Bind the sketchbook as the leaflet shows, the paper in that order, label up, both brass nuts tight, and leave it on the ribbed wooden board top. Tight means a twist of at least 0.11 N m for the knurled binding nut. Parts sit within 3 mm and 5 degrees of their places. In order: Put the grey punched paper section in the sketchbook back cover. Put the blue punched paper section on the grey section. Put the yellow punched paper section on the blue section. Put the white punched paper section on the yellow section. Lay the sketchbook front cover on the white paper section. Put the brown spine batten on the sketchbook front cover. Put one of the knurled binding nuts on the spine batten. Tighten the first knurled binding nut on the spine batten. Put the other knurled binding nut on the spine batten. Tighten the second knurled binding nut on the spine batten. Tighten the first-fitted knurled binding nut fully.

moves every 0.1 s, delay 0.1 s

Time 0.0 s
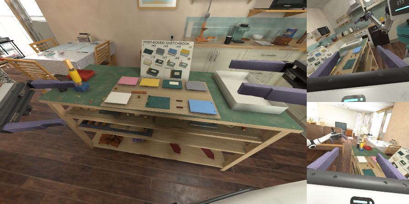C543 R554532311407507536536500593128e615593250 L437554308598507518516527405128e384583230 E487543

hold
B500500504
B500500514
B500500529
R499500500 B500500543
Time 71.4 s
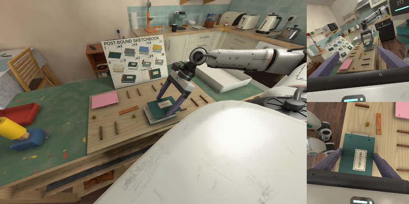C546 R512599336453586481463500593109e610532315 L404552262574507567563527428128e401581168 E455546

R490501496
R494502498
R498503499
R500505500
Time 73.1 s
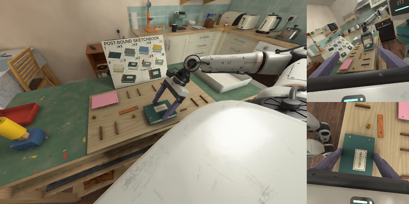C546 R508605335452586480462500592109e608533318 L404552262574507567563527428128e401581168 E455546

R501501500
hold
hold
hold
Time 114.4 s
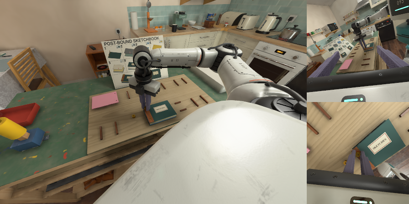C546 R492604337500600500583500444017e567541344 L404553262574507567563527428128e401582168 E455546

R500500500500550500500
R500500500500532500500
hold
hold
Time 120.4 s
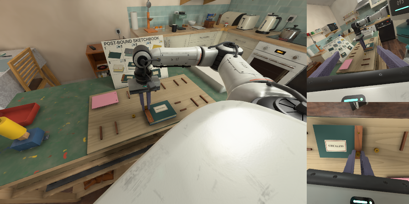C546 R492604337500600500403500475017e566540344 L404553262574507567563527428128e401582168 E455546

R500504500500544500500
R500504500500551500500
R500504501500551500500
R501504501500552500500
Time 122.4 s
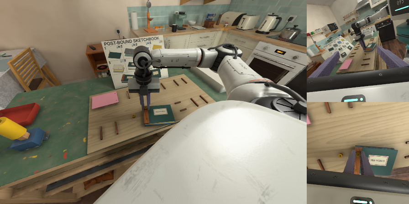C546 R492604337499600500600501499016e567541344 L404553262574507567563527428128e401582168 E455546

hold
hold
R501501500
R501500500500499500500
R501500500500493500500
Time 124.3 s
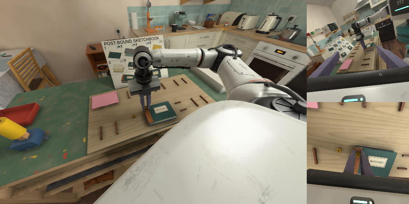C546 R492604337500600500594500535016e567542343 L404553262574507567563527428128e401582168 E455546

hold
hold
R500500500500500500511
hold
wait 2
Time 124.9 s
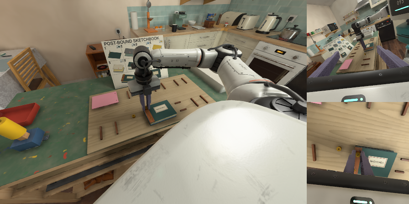C546 R492604337500600500591500541016e567542343 L404553262574507567563527428128e401582168 E455546

hold
hold
R500500500500499500500
R500499499500494500500
R500499499500489500500
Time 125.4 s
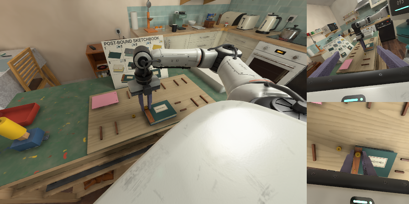C546 R492604337500600500591500541027e567542343 L404553262574507567563527428128e401582168 E455546

R500499499500492500500
R500500500500497500500
R500500500
R500500500500500500473
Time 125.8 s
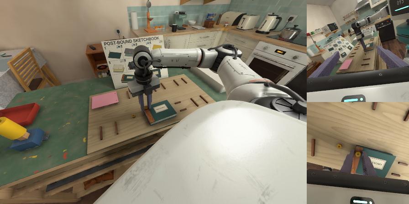C546 R492604337500600500586500551027e567542343 L404553262574507567563527428128e401582168 E455546

hold
hold
hold
hold
hold
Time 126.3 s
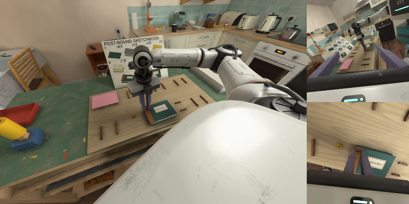C546 R492604337500600500586500551016e567542343 L404553262574507567563527428128e401582168 E455546

hold
R500501500500502500500
R500502500500504500500
R500503500500508500500
R500504500500513500500e501499500
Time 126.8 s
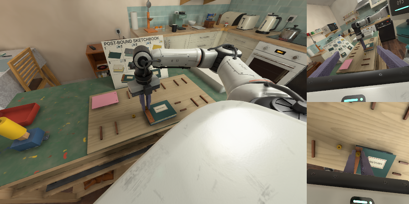C546 R492604337500600500588500547016e567542344 L404553262574507567563527428128e401582168 E455546

R500504500500518500500e501499500
R500504500500521500500e501499500
R501504500499522500500
R501504500499522500500
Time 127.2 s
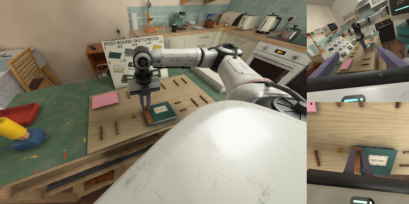C546 R491604337499600501598501522016e567541344 L404553262574507567563527428128e401582168 E455546

R502504500500519500500
R502504500500514499500
R502504501500509499500
R501504501500505499500
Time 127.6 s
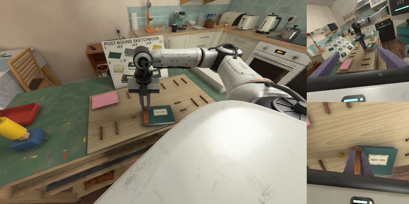C546 R491604337499600500600501499016e567541344 L404553262574507567563527428128e401582168 E455546

hold
hold
R501502500
R500500500
R500500500499495500500
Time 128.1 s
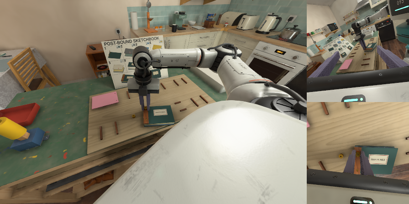C546 R491604337500600501600500497016e566541344 L404553262574507567563527428128e401582168 E455546

R500500500500488500500
R500500500500484500500
R500500500500483500500
R500500500500486500500
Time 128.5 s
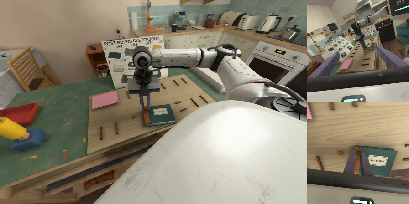C546 R491604337500600500599500515016e566541344 L404553262574507567563527428128e401582168 E455546

R500500500500489500500
R500500500500492500500
R499500500500496500500
R499500500500498500500
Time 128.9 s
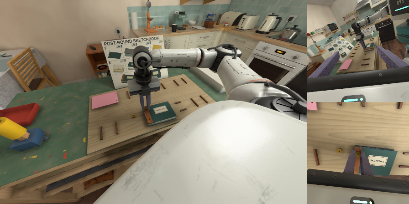C546 R491604337500600500596500529016e566541344 L404553262574507567563527428128e401582168 E455546

hold
R500500500
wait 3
R500500500500500500514
hold
hold
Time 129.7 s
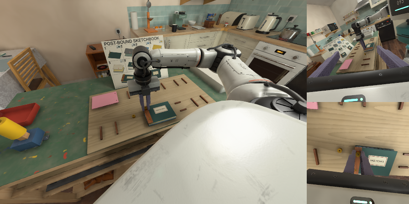C546 R491604337500600500595500530016e566541344 L404553262574507567563527428128e401582168 E455546

hold
R500498500
R500491500500498500500
R499484499500495500500
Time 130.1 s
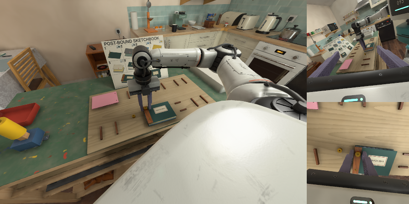C546 R491603337500600500595500530030e566541344 L404553262574507567563527428128e401582168 E455546

R497488498500487500500
R494497498500477500500
R492502497500468500500
R491503496500462500500e491498502
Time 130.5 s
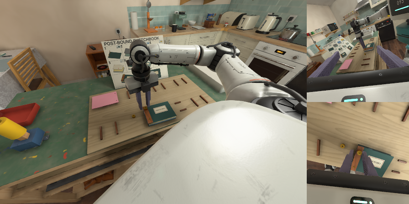C546 R489599336500600500584500554030e564540344 L404553262574507567563527428128e401582168 E455546

R490502495500459500500
R489502495500458500500
R490503495500458500500
R490503495500458500500
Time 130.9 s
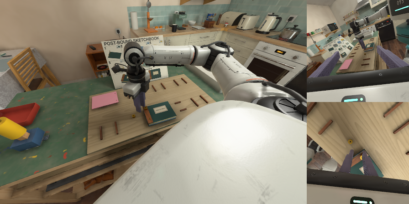C546 R485600334500600500536500593030e560540345 L404553262574507567563527428128e401582168 E455546

R489503496500458500500
R489503496500458501500
R490503495500458501500
R490502495500459500500e490499501
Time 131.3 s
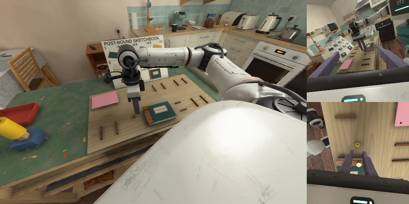C546 R480602332500600500473500596030e555541345 L404553262574507567563527428128e401582168 E455546

R490502496500461500500e490496501
R491502496501463500500e492499501
R494502497500471500500
R495501498500481500500
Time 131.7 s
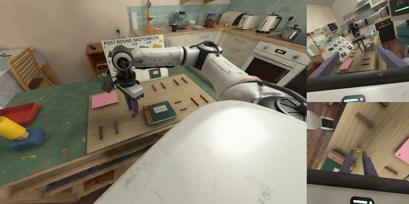C546 R476602330500600500425500566030e550540346 L404552262574507567563527428128e401581168 E455546

R497500499500491500500
R500501499500497500500
hold
R500500500
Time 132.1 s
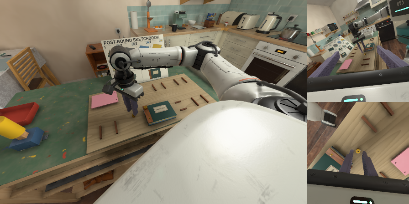C546 R476602329500600500417500556030e549540346 L404551262574507567563527428128e401581168 E455546

R500501500
R500505501
R500511501
R500513501
R500514500
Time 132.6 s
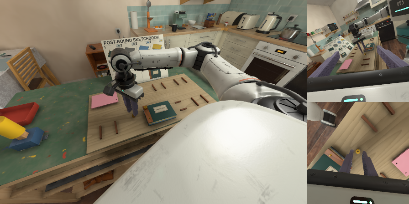C546 R476604330500600500417500556030e549541346 L404551262574507567563527428128e401581168 E455546

R499513500
R499511500
R500506500
R500502500
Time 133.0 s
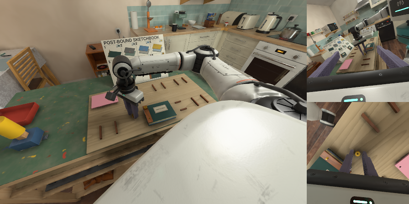C546 R475610330500600500417500556030e549543346 L404551262574507567563527428128e401581168 E455546

hold
R500500500500500500470
hold
hold
hold
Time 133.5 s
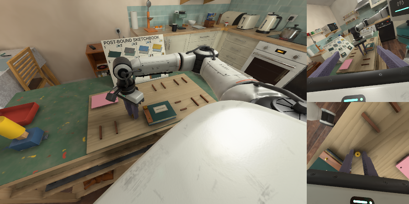C546 R475610330500600500417500556028e549544346 L404551262574507567563527428128e401581168 E455546

hold
hold
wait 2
R500489500
R501477500
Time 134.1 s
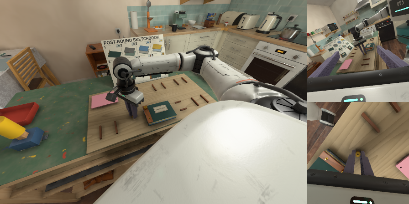C546 R475610330500600500417500556017e549544346 L404551262574507567563527428128e401581168 E455546

R501469500500498500500
R502469499500494500500
R505479498500486499500
R508490497500477499500
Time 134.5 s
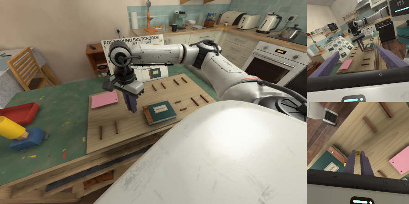C546 R476597329499600500413499550017e549539346 L404551262574507567563527428128e401581168 E455546

R510496496500469500500
R512498495500462500500
R513498494500459500500
R513498494500459499500e511496500
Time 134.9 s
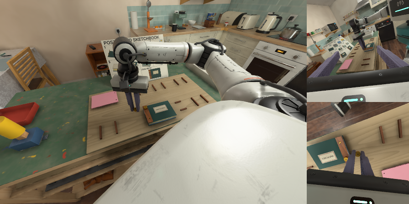C546 R481595327499600500400499501017e553538346 L404551262574507567563527428128e401581168 E455546

R513498494500459499500
R513498494500458499500
R513498494500458499500
R513498494499458500500
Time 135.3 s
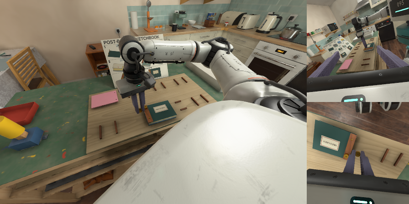C546 R487594325500600500419500442017e558537345 L404551262574507567563527428128e401581169 E455546

R513498494499458500500
R513498495500459500500
R513498495501461499500e511496499
R512498495500464499500
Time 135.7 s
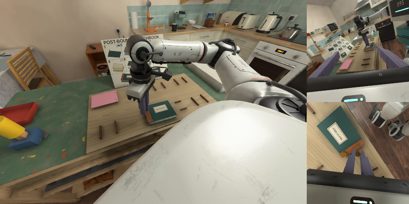C546 R492593322500600500469500405017e563538344 L404551262574507567563527428128e401581168 E455546

R509498496500472500500
R506499497500481500500
R503500498500490500500
hold
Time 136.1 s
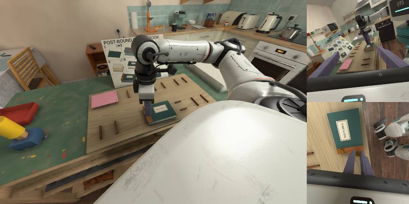C546 R496592321500600500506500400017e566537344 L404551262574507567563527428128e401581168 E455546

hold
R500500501500500500500
hold
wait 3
R501506499500497500500
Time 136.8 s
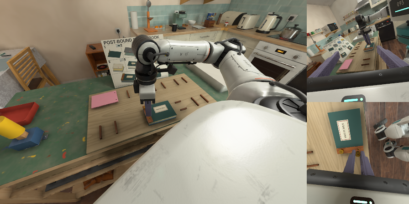C546 R496593321500600500507500400017e567537344 L404551262574507567563527428128e401581168 E455546

R502513499500494500500
R502515499500494500500
R502514499500496500500
R501510500
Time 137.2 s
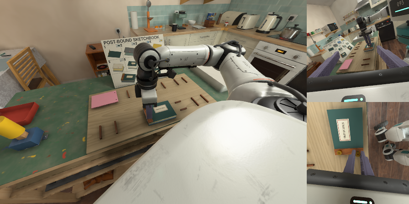C546 R497598320500600500514500401017e568539343 L404551262574507567563527428128e401581168 E455546

R500506500
R500504500
R500504500
R500503500
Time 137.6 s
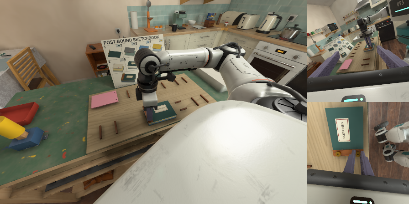C546 R497601320500600500515500401017e568540343 L404551262574507567563527428128e401581168 E455546

R500502500500503500500
R500502500500523500500
R500501500500544500500
R500500500500553500500
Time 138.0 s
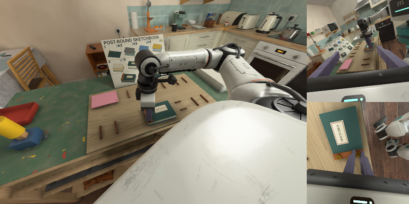C546 R497601320500600500491500400016e568541343 L404551262574507567563527428128e401581169 E455546

R500500500500554500500e499498500
R500500500500554500500
R500500500500555500500
R500500500500555500500
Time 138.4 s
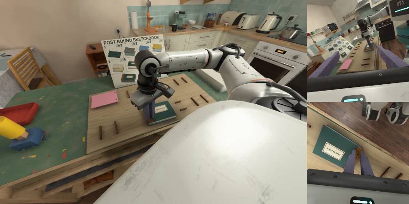C546 R497602320500600500421500439016e568540343 L404551262574507567563527428128e401581168 E455546

R500500500500554500500
R500500500500554500500e500499500
R500500500500555500500
R500500500500555500500
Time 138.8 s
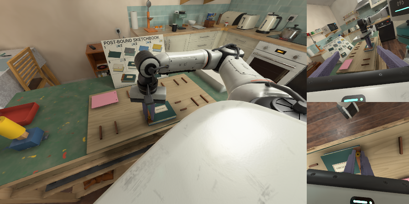C546 R497602320500600500402500517016e568541343 L404552262574507567563527428128e401581168 E455546

R500500500500554500500e499499500
R499500500500554500500
R499500500500555500500
R500500500500555500500
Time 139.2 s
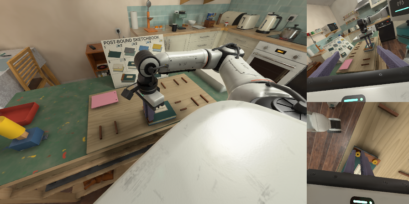C546 R497602320500600500446500584016e568541343 L404551262574507567563527428128e401581168 E455546

R500500500500555500500e501498500
R500500500500555500500
R500500500500554500500
R500500500500554500500
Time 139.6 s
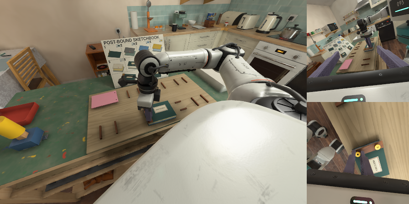C546 R497602320500600500527500596016e568540343 L404551262574507567563527428128e401581168 E455546

R500500500500555500500
R500500500500555500500e501497500
R500500500500555500500
R500500500500555500500
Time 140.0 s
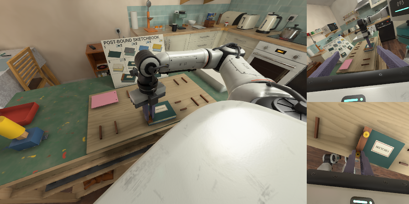C546 R497602320500600500589500545016e568540343 L404551262574507567563527428128e401581168 E455546

R500500500500554500500
R500500500500554500500
R500500500500555500500
R500500500500555500500e499497500
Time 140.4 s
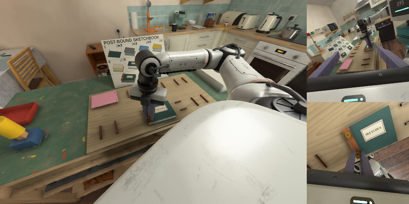C546 R497602320500600500593500464016e568541343 L404551262574507567563527428128e401581168 E455546

R500500500500551500500
R500500500500532500500
hold
hold
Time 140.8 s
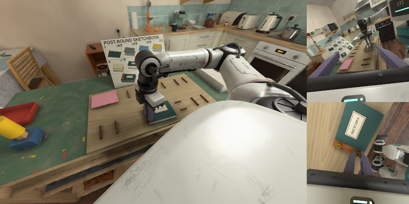C546 R497602320500600500557500418016e568540343 L404551262574507567563527428128e401581168 E455546

hold
R500500500500500500511
hold
hold
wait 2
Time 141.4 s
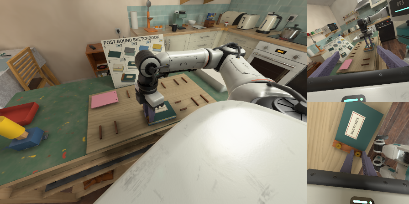C546 R497602320500600500557500418027e568540343 L404551262574507567563527428128e401581168 E455546

hold
R500500500500488500500
R500500500500466500500
R500500500500451500500
R500500500500446500500
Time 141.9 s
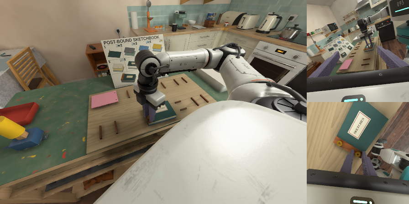C546 R497602320500600500575500434027e568540343 L404551262574507567563527428128e401581168 E455546

R500500500500445500500
R500500500500445500500e499497500
R500500500500445500500
R500500500500445500500
